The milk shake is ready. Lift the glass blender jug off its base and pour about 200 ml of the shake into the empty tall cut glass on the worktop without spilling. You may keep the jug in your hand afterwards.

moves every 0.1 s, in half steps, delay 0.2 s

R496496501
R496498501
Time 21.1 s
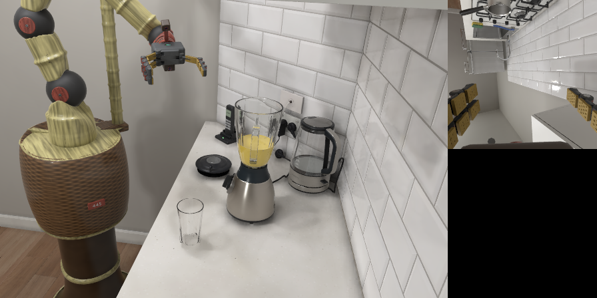C527 R474570493531517406595498531132e370495556

R496508501504500499500
R496524501511500498500
R493542500518500498500
R491562504523500499500
R488580508531500496500e506506498
R489594515537502494500
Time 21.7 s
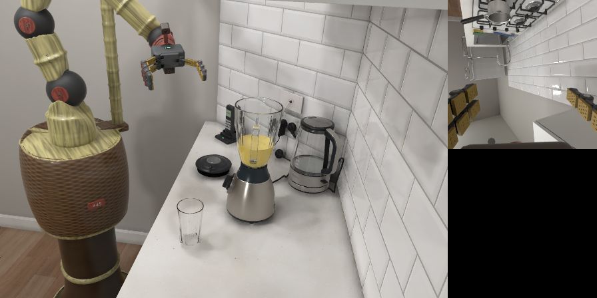C527 R474575493531522407595495530132e370495556

R487606521545504491500
R487616531551504490500
R485622542556506486500
R486622553561510483500
R489618566566512479500
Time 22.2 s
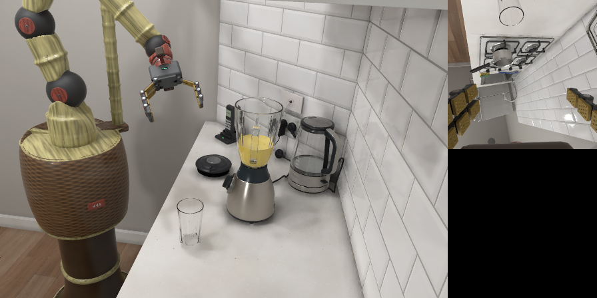C527 R472600497531550419595480524132e372496556

R496610575570516474500
R503600583572518470500
R513584586571522466500
R521566585572526463500
R530546579569528460500
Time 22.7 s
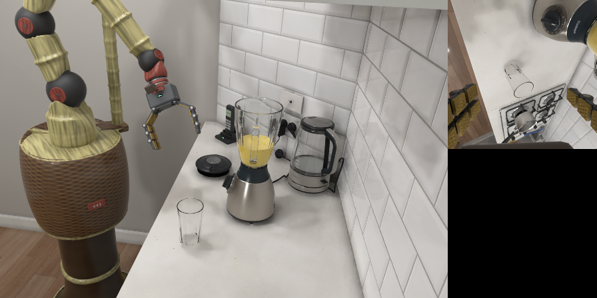C527 R471630514537580452589455493132e375498555

R541526567568530458500
R550510553566534455500
R557496534563536454500e504540499
R557486517559536455500e537516490
R558476497555538453500e549504483
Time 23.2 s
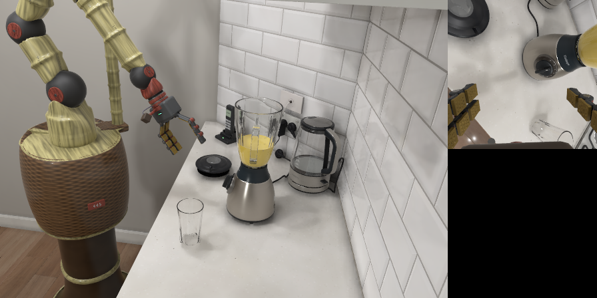C527 R480642532558580488561447441132e372509556

R551472482552538455500
R537470472547536458500
R528464466541534460500
R519464460535530462500
R513466459530526465500
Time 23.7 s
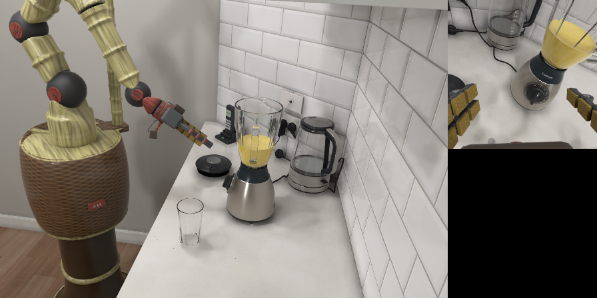C527 R494638532583556498518469407132e380513553

R507470461525522469500
R504474463519520475500
R499478470514516478500
R496482476509512484500
R495490486506508491500
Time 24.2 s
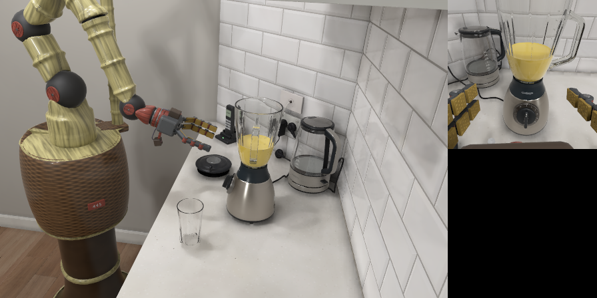C527 R498631522594533490491494401132e385518550

R495492493
R497496499
R497496499499500498500
hold
hold
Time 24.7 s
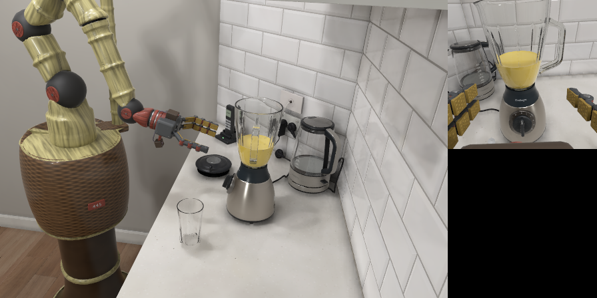C527 R498629519595527485485500401132e385519549

R506496501
R516496499
R532496497
R543496495
R558498497
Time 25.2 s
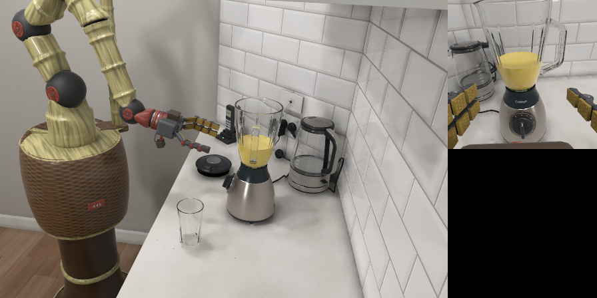C527 R500629519595526485485500401132e387520549

R575498497
R587496496
R589496495
R579494492
R568494493
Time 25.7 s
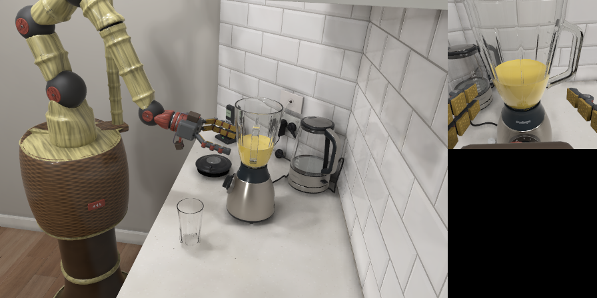C527 R517629517595526485485500401132e398523546

R553494493
R542496493
R531494496
R524494496
R513496498
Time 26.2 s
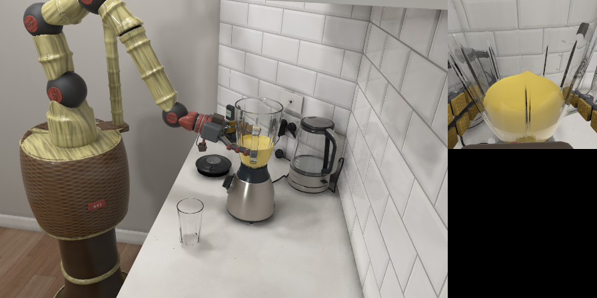C527 R534629515595526485485500401132e409526544

hold
hold
R496494501500500500460
R496496501500500500460
R496496501500500500460
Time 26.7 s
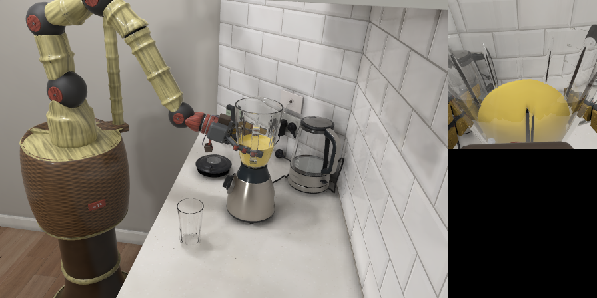C527 R538629515595526485485500401132e412527543

hold
R497496499500500500460
R497496499500500500460
R497496499500500500490
R498496501500500500490
